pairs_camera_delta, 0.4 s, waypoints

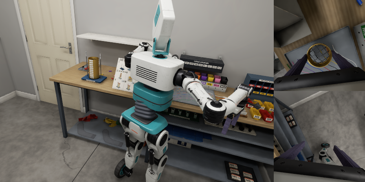R 563 224 1032, -7 89 46, -75 26 -61, 128. L 322 -65 1639, -7 88 46, 54 -36 76, 105. Base. Camera 750, 7 -88 -46

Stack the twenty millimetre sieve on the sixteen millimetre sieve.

R: position x=+0 y=+0 z=+0 | L: position x=-15 y=-142 z=-35 rotation rx=-1.3 ry=+17.2 rz=+8.7 grip=-11 | base forward=+0 left=+0 turn_left=+0.0
